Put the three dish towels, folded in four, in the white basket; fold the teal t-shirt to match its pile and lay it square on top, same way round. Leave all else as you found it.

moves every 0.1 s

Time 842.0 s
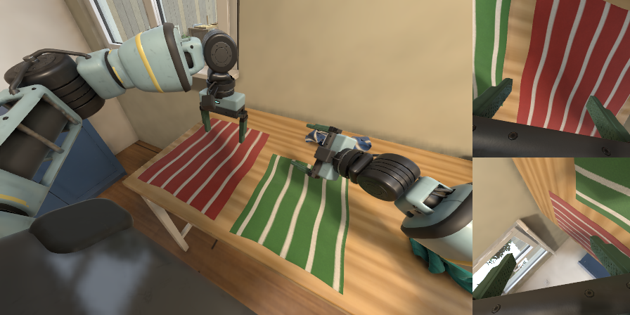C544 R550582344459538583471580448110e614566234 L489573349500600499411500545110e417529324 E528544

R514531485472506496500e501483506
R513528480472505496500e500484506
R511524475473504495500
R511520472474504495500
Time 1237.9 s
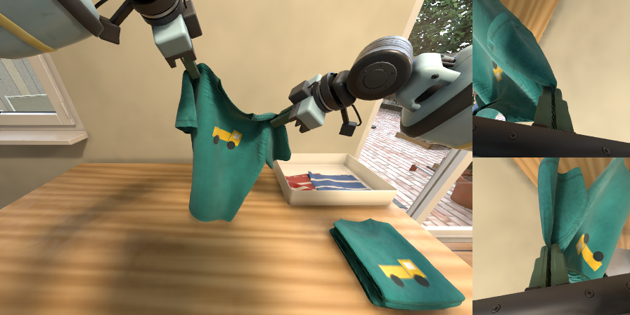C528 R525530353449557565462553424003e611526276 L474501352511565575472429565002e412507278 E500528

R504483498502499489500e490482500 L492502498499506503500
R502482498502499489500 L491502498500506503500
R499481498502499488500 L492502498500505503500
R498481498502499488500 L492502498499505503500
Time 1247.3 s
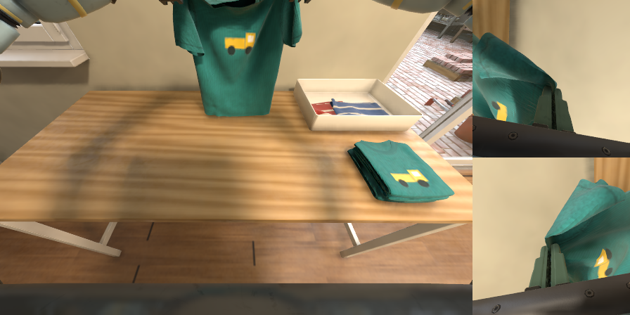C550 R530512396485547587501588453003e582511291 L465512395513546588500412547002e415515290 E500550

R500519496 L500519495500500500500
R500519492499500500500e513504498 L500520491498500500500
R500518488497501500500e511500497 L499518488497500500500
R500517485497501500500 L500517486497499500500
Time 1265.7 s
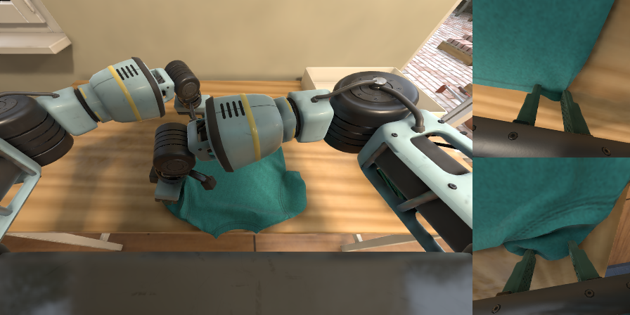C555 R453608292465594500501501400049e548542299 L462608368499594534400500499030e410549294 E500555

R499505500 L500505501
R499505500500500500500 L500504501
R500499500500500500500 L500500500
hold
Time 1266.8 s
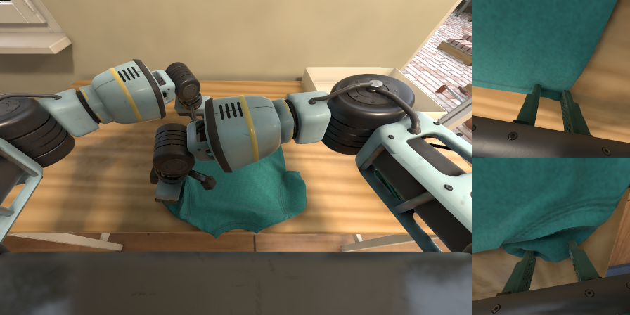C555 R453609292466594499502500400049e547542299 L462609368499594535400500499030e410549294 E500555

R499503500 L500503501499500500500
R499503501
R499504501
R500504500500500500490 L500503501500500500495
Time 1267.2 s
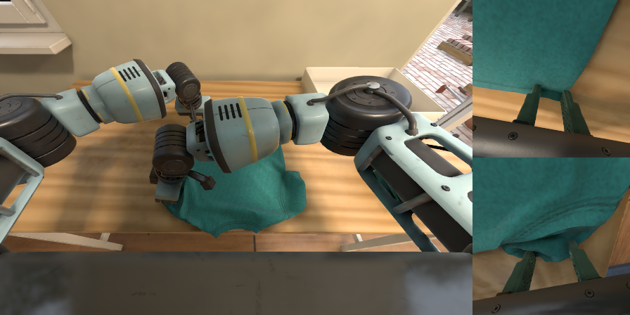C555 R453609292466594499502499400046e547543299 L462609369499594534400500498029e410549294 E500555

R500503500 L501504501
R500503502501501500490 L502504501500500500494
R500503502501501500490 L503504500
R501503502501500499490 L502504500500500500493
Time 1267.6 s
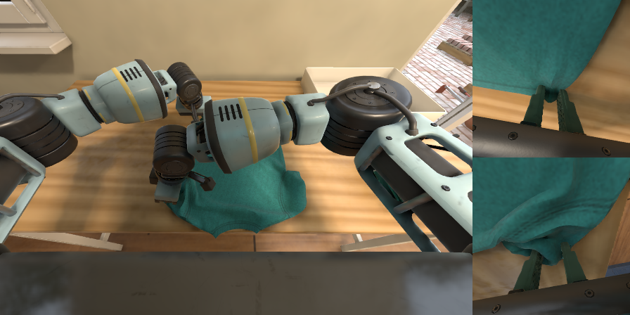C555 R453609292465594499502500400022e547543299 L463609369499594534400500499013e411549294 E500555

R500503502500500499490 L503504500
R500504501500500500490 L503504501499500500494
R500503501501500500490 L504504501499500500494
R501503502501500500495 L505504500
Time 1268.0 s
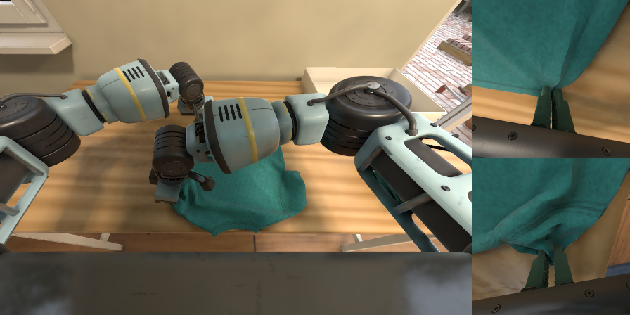C555 R453609292466594499502500400005e547543299 L464609369499594534400500498005e412550295 E500555

R501504502500500499495 L505504500
hold
hold
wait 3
R502499501501500500500 L501502500500500500500
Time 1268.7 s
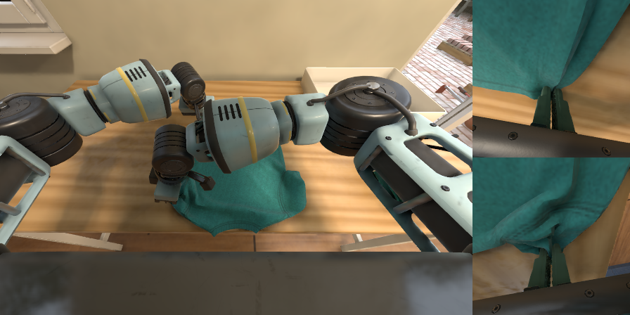C555 R453609292466594499502500400005e547543299 L465609369499594534400500498005e413550295 E500555

R503493501 L501500500500500501500
R504488501500500501500 L501497501500500503500
R504485500 L502494500500499504500
R506483500500500501500 L502492500500499504500
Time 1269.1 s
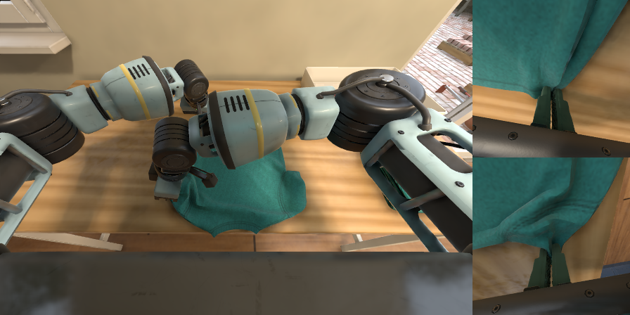C555 R455604292465594499502500400005e549541299 L466607369495594534400495498004e414548295 E500555

R507483500500500501500 L502493500500499504500
R508484500500500502500 L503494500501499504500
R510485500500500502500 L503494500501500504500
R511486500500500502500 L503494500501500504500
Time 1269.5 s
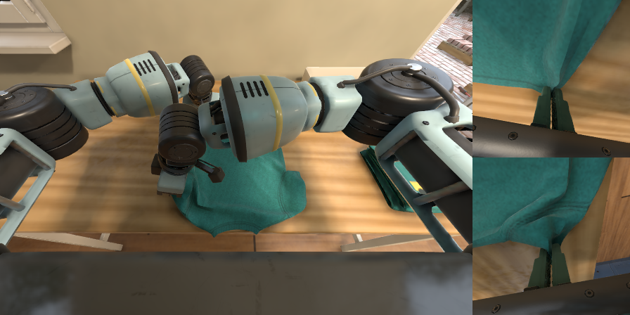C555 R459597292462593500502500400005e554538300 L467604369489593535401489497004e417546296 E500555

R512486500500500502500e517491501 L504495501501499504500
R513487500500500502500e516490500 L504496500501499505500
R513488500500500502500 L504496500500499505500
R514489500500500502500 L505496500501499504500
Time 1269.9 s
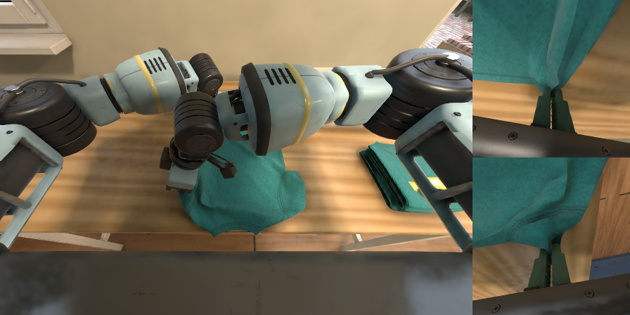C555 R464592292459591500502500400005e562535300 L469603369482592535402483495004e422545297 E500555

R516492500500500502500 L505499500501499504500
R517492500500500502500 L506497500501500504500
R517493500500500502500 L505498500500500505500
R516494500 L505499500500499505500
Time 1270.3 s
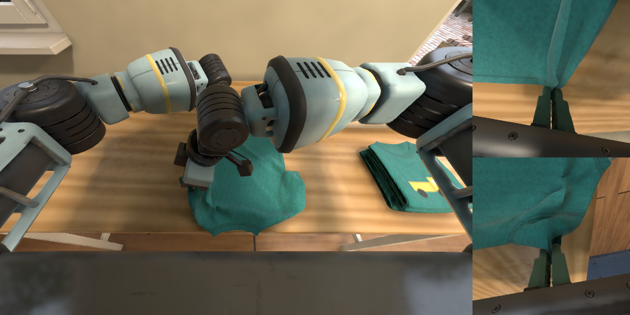C555 R471589292456590500501501400005e571534300 L471602369476590536403476494004e426544298 E500555

R515494500500500501500 L505499500501499504500
R513495500500500502500 L504499500501499503500
R510496500 L503499500501500502500
R506498500 L502499500500500501500
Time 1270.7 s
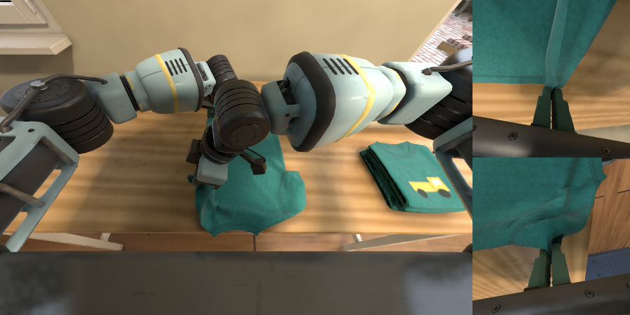C555 R477586292455589500501501400005e577534299 L473601369472589537404472493004e430544299 E500555

L501500500
hold
hold
hold
R505500500 L501500500501500501500
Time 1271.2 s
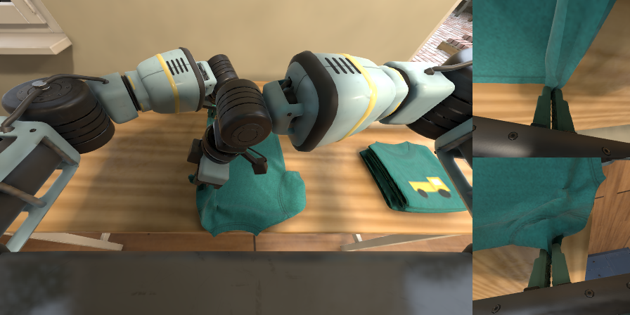C555 R477586292455589500502500400005e578534299 L473601369472589536404472493004e431544299 E500555

R510500500500500501500 L503500500501500503500
R514501501500500502500e518499496 L504499500501499504500
R516501501500500503500 L504499500501499504500
R518501500 L505500500501499505500
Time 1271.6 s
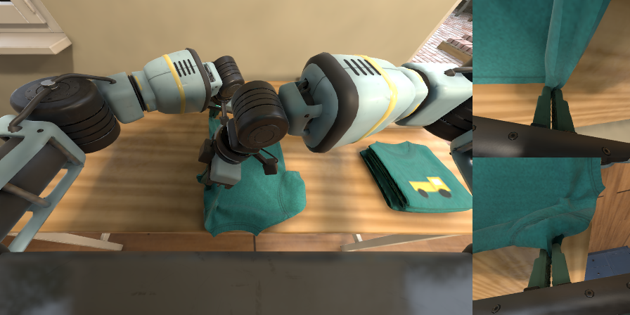C555 R482586292452588500501501400005e585534297 L474601369467587537406467492004e434543299 E500555

R518502500499500502500 L505500500501499505500
R518504501499500502500 L505500500501500505500
R518505500500500502500 L504501500501500505500
R517507500500500502500 L504502500501499505500
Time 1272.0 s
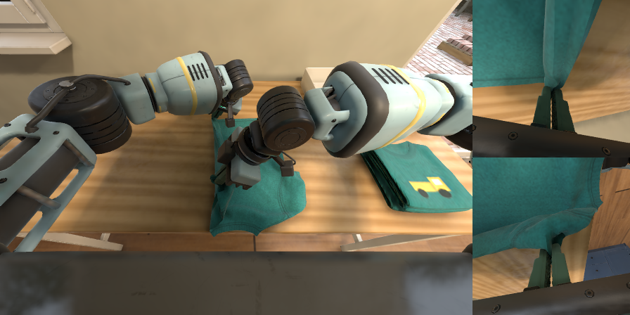C555 R490588293450586499502500400005e595537294 L477601369460583538409460491004e440544299 E500555

R517508500500500503500 L504503500501499505500
R516509501500500503500 L504503501501499504500
R516510501500500502500 L504503500501499504500
R515511500500500502500 L504504500501499505500
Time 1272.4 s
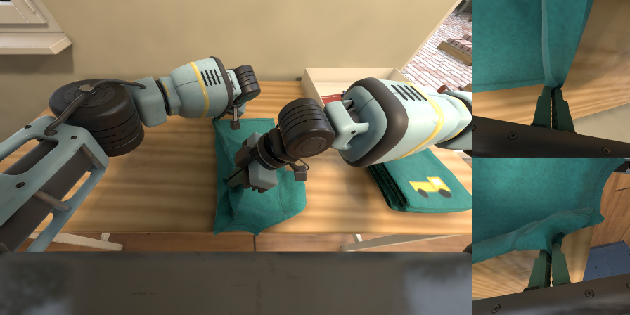C555 R496591293446584499501500400005e603541290 L478602369455581538411455489004e446545298 E500555

R515512500500500502500 L504504500501499506500
R514512501500500502500 L503504501501499506500
R512512501500500502500e513505491 L502504501502500506500
R510511500 L502504500502500505500
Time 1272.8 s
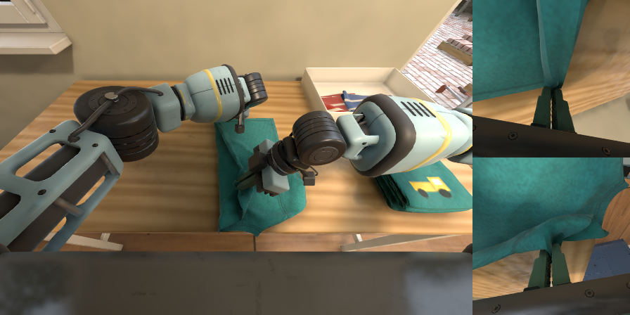C555 R503597293443582499501500400005e610545286 L480604369446575539416447487004e453547297 E500555

R508508500500500501500 L502503500501499504500
R505505500
hold
hold
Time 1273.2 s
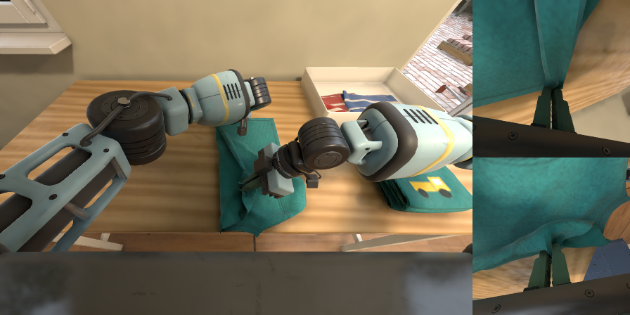C555 R505599293443582499502500400005e613546284 L480604369443573539418444486004e456548296 E500555

hold
R497496500
R494491500 L501499500
R491489500
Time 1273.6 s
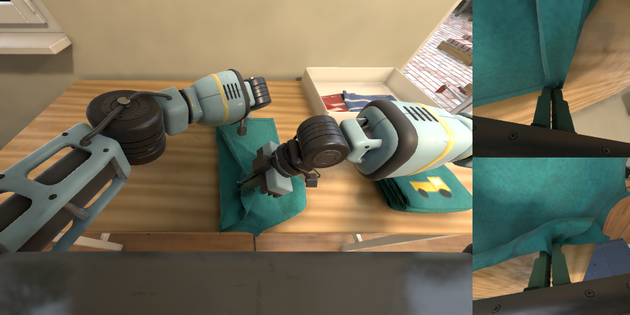C555 R504597293443582499501500400005e611545285 L480604369444573539418444486004e456548296 E500555

R490488500 L501499499
R489488500 L501499499
R487488500501500501500 L501498500
R485489500 L502499500
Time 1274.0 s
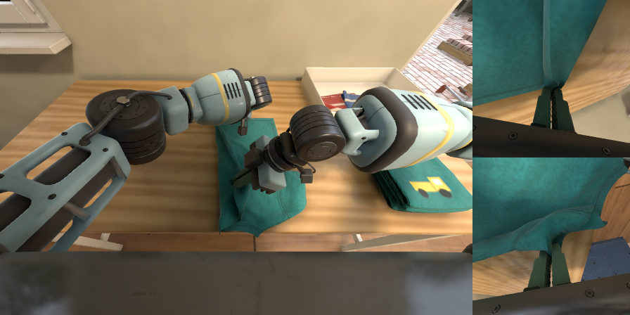C555 R499592293442582499501500400005e607543288 L481604368444573539418444486004e456548296 E500555

R484490500500500501500 L502499500
R484491500500500502500 L502499500
R483492500500500502500
R483494499500500502500e487496507 L502500500
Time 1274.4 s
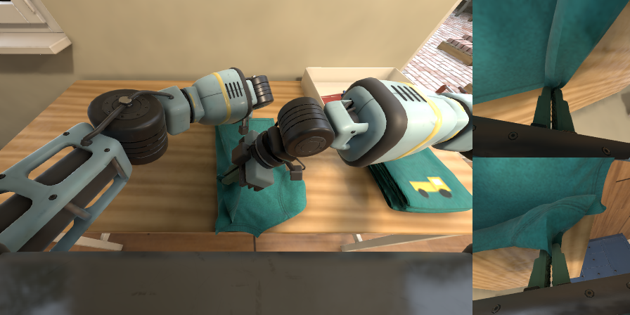C555 R492588293441580499501500400005e601542291 L482603368444573539418444486004e457548296 E500555

R483495499 L502500500
R483496500500500501500 L502500500
R484498500500500502500 L501500500
R486499500 L501500500500500499500
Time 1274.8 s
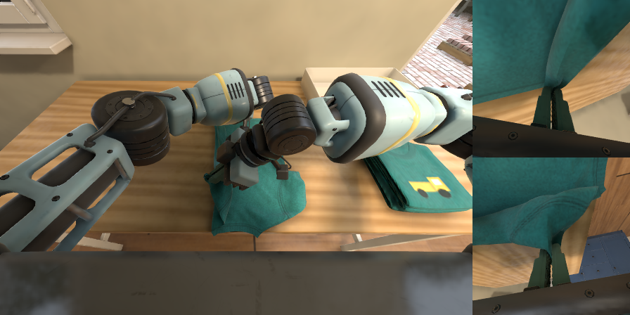C555 R485587293439579499502500400005e595541294 L482603369444573539418444486004e458548296 E500555

R488499500 L502500500
R493499500
hold
hold
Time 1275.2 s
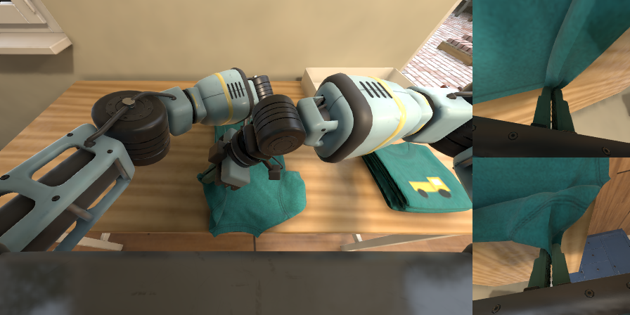C555 R481587293439579499501500400005e592541295 L483603369444573539418445486004e458548296 E500555

hold
hold
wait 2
R496496500 L497498500500501499500
R492492500 L495497500499501497500
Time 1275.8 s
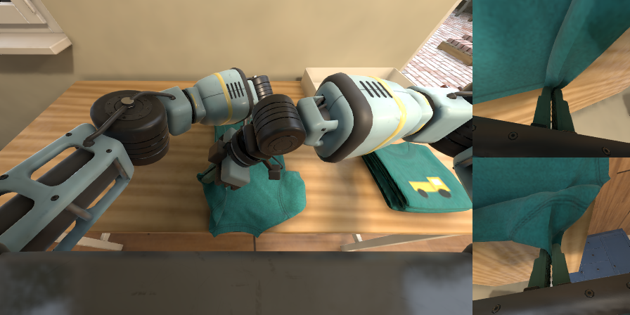C555 R481586293438579499501500400005e591541295 L482603369445574539417445486004e457548296 E500555

R488490501 L493497500499501495500
R485489501 L493497500498501493500
R484490501 L492496500498501493500e478492505
R482493500e483493505 L492496500499501493500e477491504
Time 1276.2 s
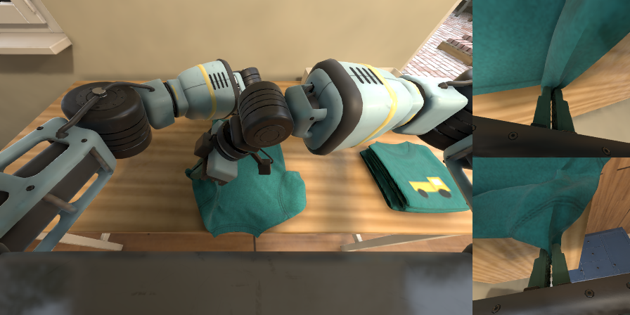C555 R475582293439579499501500400005e585538297 L479601368452579538413453489004e448545298 E500555

R481496500e481495505 L491496500499501493500
R480498500e480496504 L491496501499502493500
R480502500e481500504 L491499500499502493500
R481506500e482504504 L492500500499501493500
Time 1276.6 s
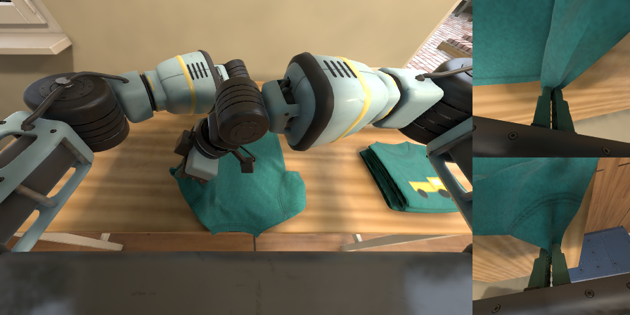C555 R466581293439579499501500400005e577537299 L476600369462584539408462491004e438542299 E500555

R484510500e485507503 L493501500499501494500
R486511500e488505502 L493498500
R490515500e490507501 L494501500499500498500
R494518500e495510501 L496504500499500498500
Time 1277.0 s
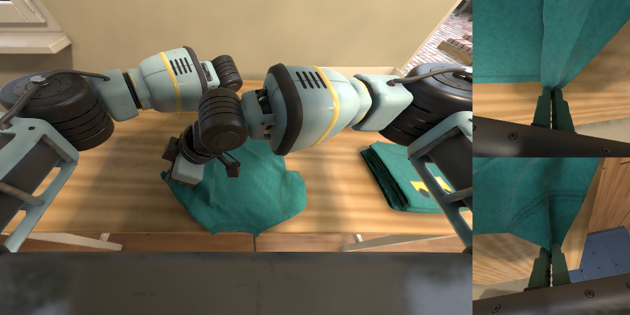C555 R460586293439579499501500400005e570539300 L473600368468587538406468493004e432542299 E500555

R500517500500500501500e502511500 L497503501
R505517499500500502500e507511499 L499503500
R510514499500500502500e512510498 L500501500501500502500
R514514500500500502500 L501503499
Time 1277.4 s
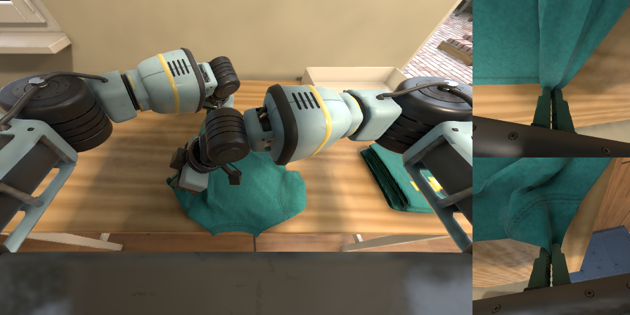C555 R462593293437578499501500400005e573544300 L472601368467587538406468492004e431543299 E500555

R516511500500500502500 L502503500500500503500
R518508500500500502500 L503502500500499503500
R520506499 L504501500501499503500
R520504499500500501500 L505501500501499503500
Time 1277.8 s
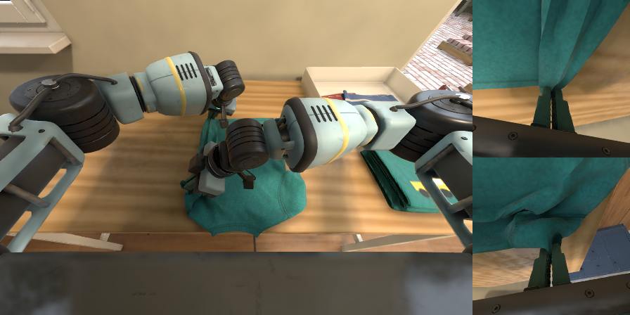C555 R470597293435576499501500400005e582548298 L473602368464585538407464491004e434543299 E500555

R519503500500500501500 L504501500501499504500
R518503500500500501500 L504501500501500504500
R517503500500500501500 L503501500
R513502499 L503500500500500502500
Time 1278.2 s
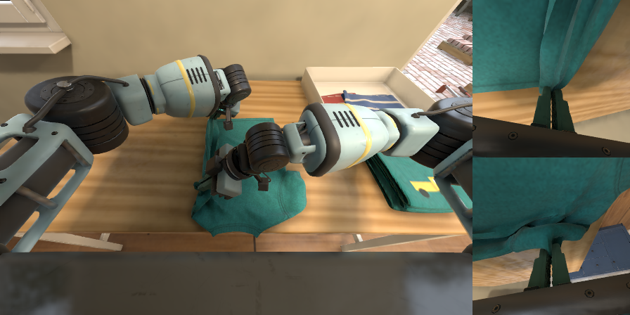C555 R478598293433575499501500400005e590549295 L475602368459583539409460491004e438544299 E500555

R507501500 L502500500
R502500500
R500500500
Re501498500
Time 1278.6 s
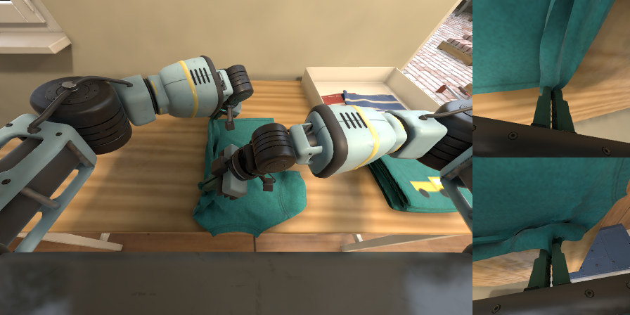C555 R479598293433575499501500400005e592549294 L475602368458582539410458490004e440544299 E500555

hold
hold
hold
hold
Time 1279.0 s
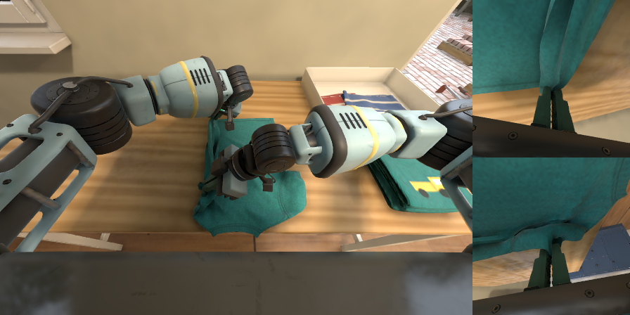C555 R479599293433575499501500400005e592549294 L475603368458582539410458490004e440544299 E500555

R504500500500500501500 L502500500501500501500
R508500500 L505500500501499502500
R510501500500500501500 L507500500501499503500
R511501500500500502500 L508500500501499504500
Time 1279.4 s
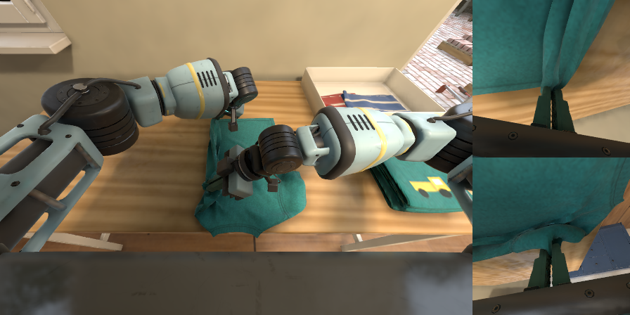C555 R482599293432574499501500400005e596550293 L477603368456581539411456489004e443544299 E500555

R512501499500500502500 L508501500501499505500
R514501499500500502500 L509501500501499505500
R514501499e514497493 L509501500501499505500
R513501499500500501500 L509501500501499505500
